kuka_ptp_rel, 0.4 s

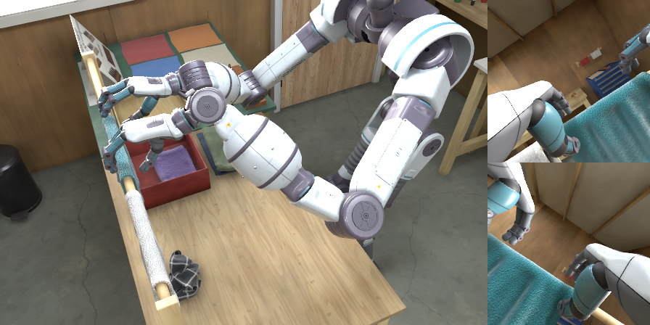R joints 66 13 -33 104 -13 -55 37, 900 -10 477, 82 7 -57, 57 8 82, 56, tips 22 20 153, 30 96 154, 6 96 154. L joints 80 34 -36 102 23 -74 37, 899 193 480, 49 -2 -87, -87 1 -49, 56, tips 21 -20 153, 30 -96 154, 6 -96 155. Torso joints 495. Base. Camera 868 1005 1221, -22 -67 -71, -94 35 -4

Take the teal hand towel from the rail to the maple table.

R: PTP_REL {A1 0.18, A2 -0.50, A3 0.08, A4 -2.36, A5 -0.49, A6 1.92, A7 0.35}
R: GRIP(56.2)
L: PTP_REL {A1 -0.68, A2 -0.25, A3 -0.19, A4 -1.26, A5 -0.12, A6 1.81, A7 -0.56}
L: GRIP(55.6)
